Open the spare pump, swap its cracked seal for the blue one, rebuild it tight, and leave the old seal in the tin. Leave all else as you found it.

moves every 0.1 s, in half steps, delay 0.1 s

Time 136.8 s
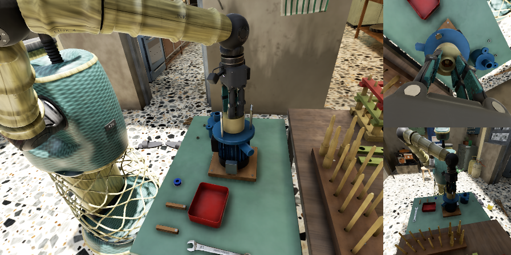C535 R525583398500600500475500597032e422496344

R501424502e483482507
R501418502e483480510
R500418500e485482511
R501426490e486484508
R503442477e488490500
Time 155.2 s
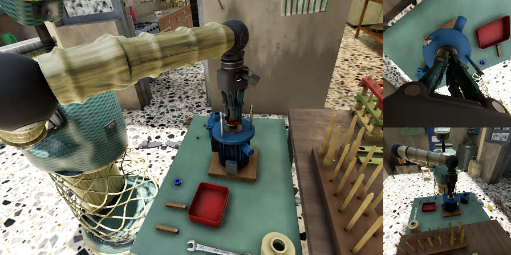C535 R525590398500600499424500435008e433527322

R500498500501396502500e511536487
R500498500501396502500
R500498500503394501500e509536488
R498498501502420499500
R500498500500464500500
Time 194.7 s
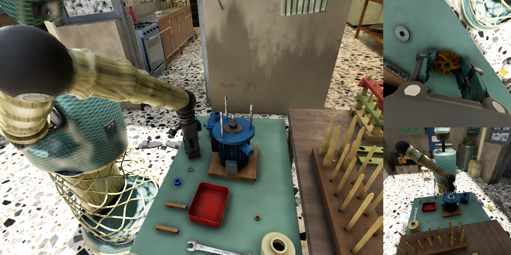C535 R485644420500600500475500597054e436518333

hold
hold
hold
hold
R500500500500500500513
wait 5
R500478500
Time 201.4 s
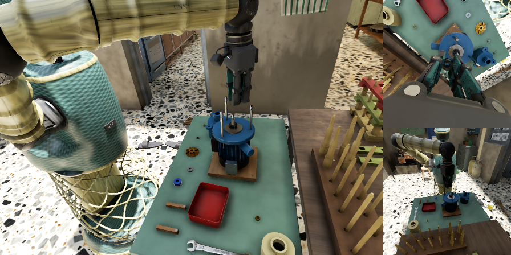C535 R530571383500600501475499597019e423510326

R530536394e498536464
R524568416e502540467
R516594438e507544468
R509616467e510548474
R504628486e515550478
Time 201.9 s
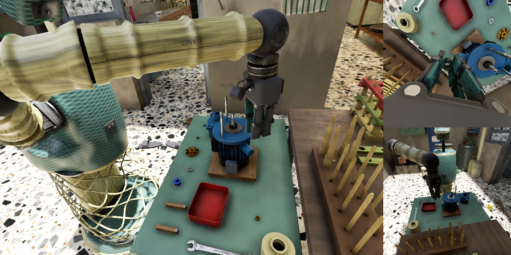C535 R536587360500600500475499597019e424522317

R501632497e517550481
R498630501e519550485
R498632501e522554486
R498626501e521554488
R498610501e521548493
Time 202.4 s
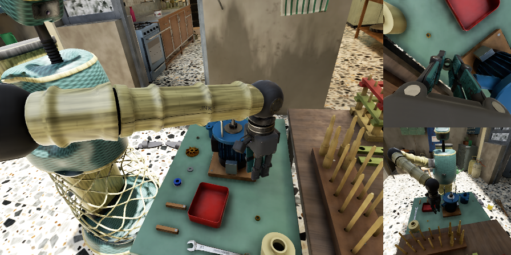C535 R536623359500600500475500597019e430536313

R498592501e518542495
R500562500e512528498
R498542501e509520500
R501520502e504510500
R500510500e502506499
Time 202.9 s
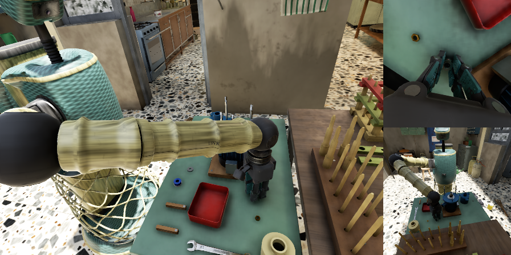C535 R536643359500600500475500597019e433544313

R500504500
hold
hold
R500500500
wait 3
R500500500500500500517
hold
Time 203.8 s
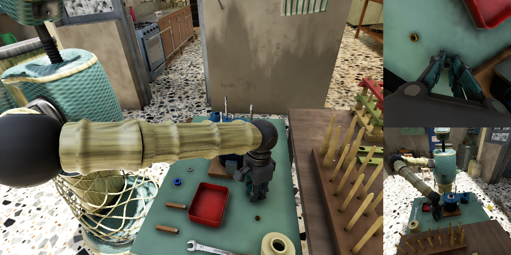C535 R536643359500600500475500597019e433544313

hold
hold
hold
hold
R501478502
R501450502
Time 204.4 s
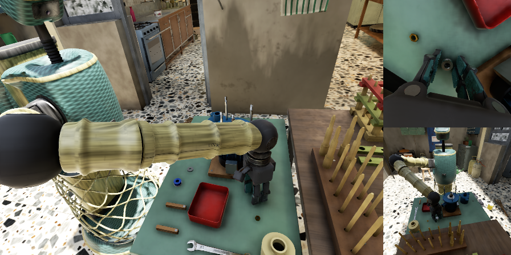C535 R536642359500600500475500597036e433543313

R498416501e483462503
R500394500e479456503
R500382500e479452507
R501380502e481450511
R501378502e482452512
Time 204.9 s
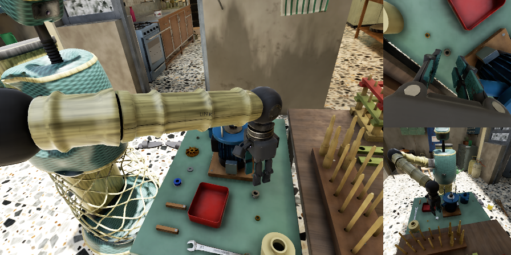C535 R536614359500600500475500597036e427531314

R500378500e483454514
R498382505e485454518
R498382513e488454523
R493390529e490454526
R487408546e493458529
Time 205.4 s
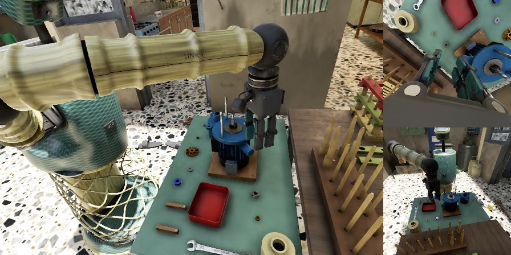C535 R535582362500600500475500597036e423518319

R483432572e500460532
R477456593498500501503e503464535
R472478605e506468536
R470494611501500502503e509474536
R474504597e510482531
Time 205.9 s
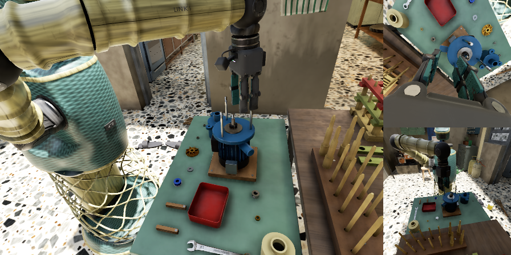C535 R529571386500600499475501597040e423508328

R479512578e511488524
R484522550e510498513
R493530524e508506502
R498522508
hold
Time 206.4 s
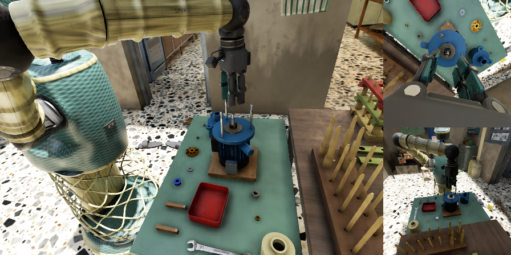C535 R525576398500600500475500597040e426507332

hold
hold
R502522499
R501546502
R501566502e513524490
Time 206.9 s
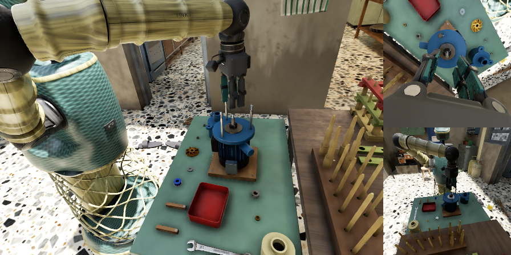C535 R525581399500600500475500597040e427509332

R500574500e516530487
R499572498e515526489
R500558500e510520494
R501544502e509516495
R500532500e507512496
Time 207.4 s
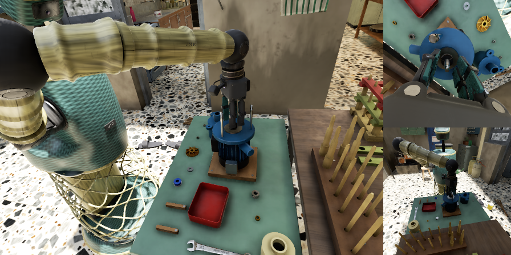C535 R526598398499600500475500597040e430515329

R498516501
R498508501
hold
hold
R500500500500500500479
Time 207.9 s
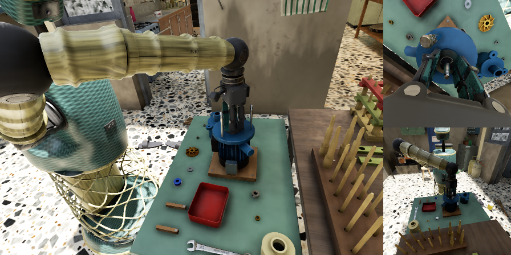C535 R525601398500600500475500597040e431516329

hold
hold
hold
hold
hold
R501474502
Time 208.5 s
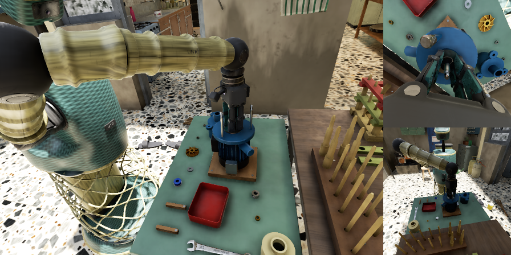C535 R525601398500600500475500597026e431516329

R501446502500500500490e489482504
R498428501e484476504
R500424500e483474507
R500418500500500500500e483472510
R499418498e483474510
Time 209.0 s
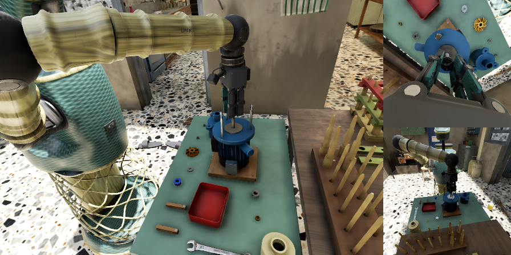C535 R525582398500600500475500597025e427510331

R493432488500502500500e478476501
R483450473500506500500e471482489
R465472446500512500500e453488465
R449490421500518500500e435494445
R438498402500522500500e423496436
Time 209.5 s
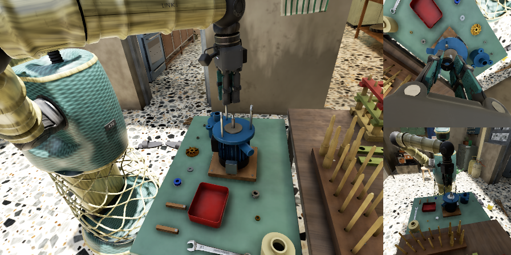C535 R518571387500600500483500599025e416505324

R434502395498524501500e414500433
R433516397499526503500e415508435
R435534401499528503500e419516438
R445562414498530501500e436522447
R457586432498530501500e455526456
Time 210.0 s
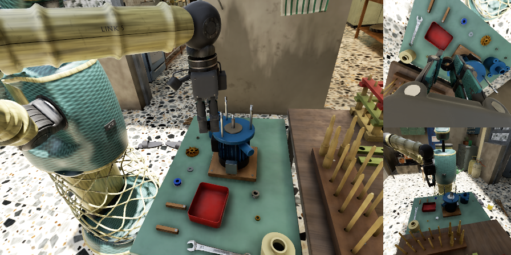C535 R501578360500600500509500600025e394508307

R472610458500528500500e481532467
R485622477500526500500e502534476
R492622491500522500500e519532485
R497616499500520500500e527530492
R499592503500516500500e525526495
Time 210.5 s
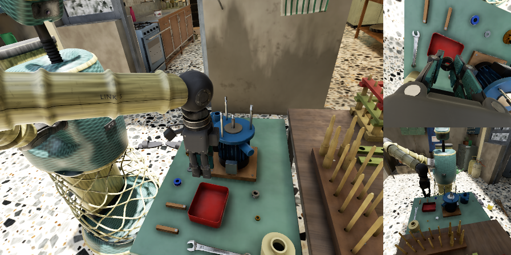C535 R497610353500600500532500595025e395517301

R498564501500512500500e519520496
R500530500
hold
hold
hold
hold
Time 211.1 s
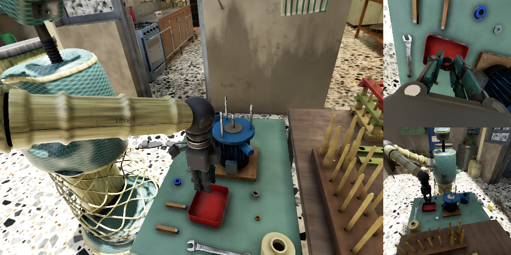C535 R497619354500600500537500593025e398520300

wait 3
R503518498
R506540494
R508562493e522528494
R508574493e526534493
R504568495e523530496
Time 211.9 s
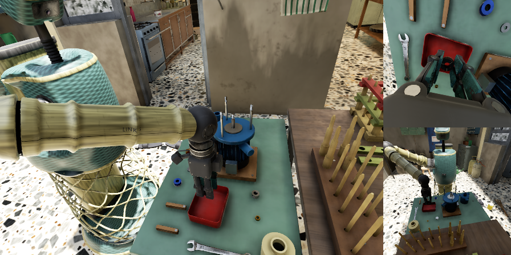C535 R498629352499600500537500593025e402525300

R502556499e517522497
R498540501e512516498
R498528501e511512499
R500516500
R501508502
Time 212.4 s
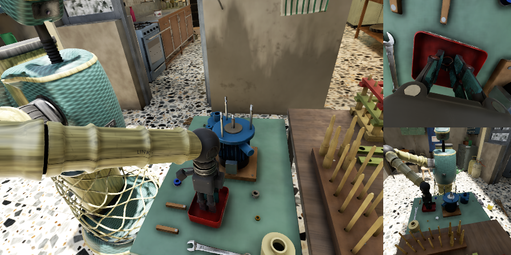C535 R499642352500600500537500593025e406529299

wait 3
R500502500
R500506500
R500510500
R500500500
hold
hold
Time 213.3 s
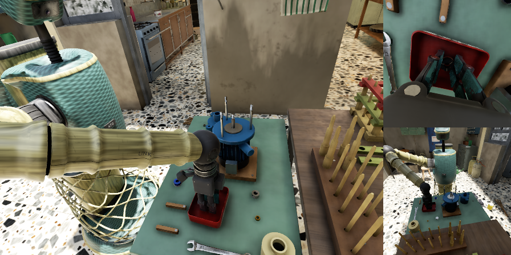C535 R499642352500600500537500593025e406529299

hold
hold
hold
R500500500500500500512
hold
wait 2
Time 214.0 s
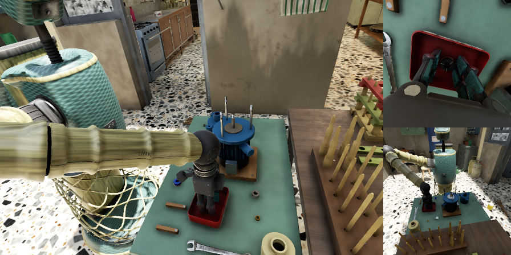C535 R499642352500600500537500593037e406529299

hold
hold
R500474500
R500446500
R499414503500494500500e471470502
R498396505500486500503e466468501
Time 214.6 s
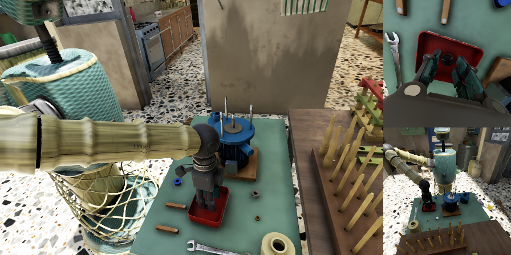C535 R499631352500600500535500594037e402525300

R489390513500476500500e462464501
R477394524500470500509e461464504
R461414538500470500500e463470503
R447442553498470501507e466476501
R431470566498470501500e471480502
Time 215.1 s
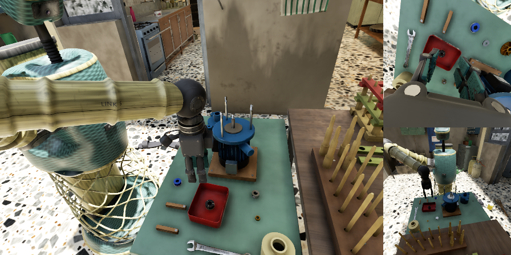C535 R491607360501600500510500600054e391516300

R423496575501472502505e479488500
R429524570501472502500e492498498
R442550556501474502500e507510496
R459576541501476502500e524524494
R472590527501476502500e532530491
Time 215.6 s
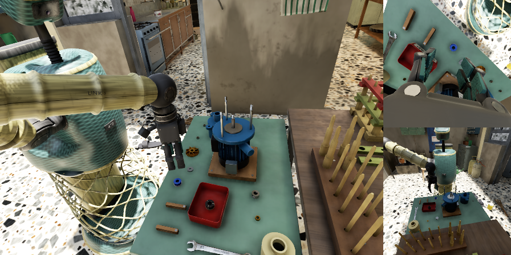C535 R474615376500600499485501599059e391516300

R486580512503482501500e530532492
R496556505503488501503e521526493
R498528501e512514498
Re502504499
hold
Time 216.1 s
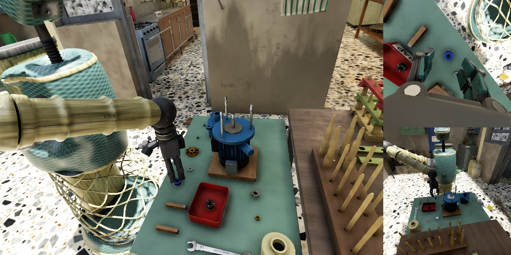C535 R472628378500600500475500597063e396521299

R500500500
hold
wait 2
R499512503500500500488
R498528505500500500479
R498544505e523518501
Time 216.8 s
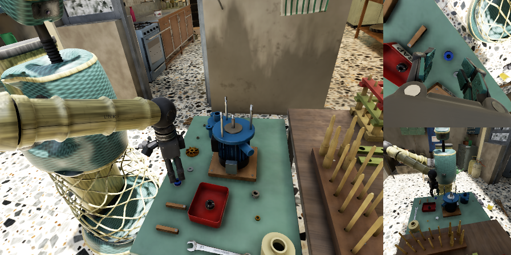C535 R472630378500600500475500597049e397522299

R498554505e528524500
R497550504e523520501
R499536503e516516500
R498520501e509510500
R498510501e504504500
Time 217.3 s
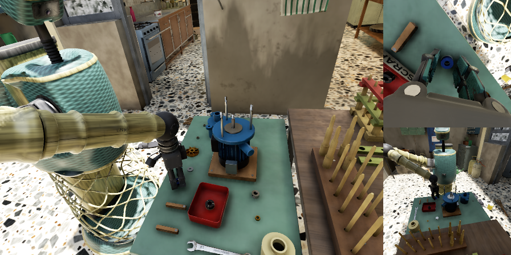C535 R472642379500600500475500597042e403527299

Re503502501
hold
hold
R500500500499500498477
hold
hold
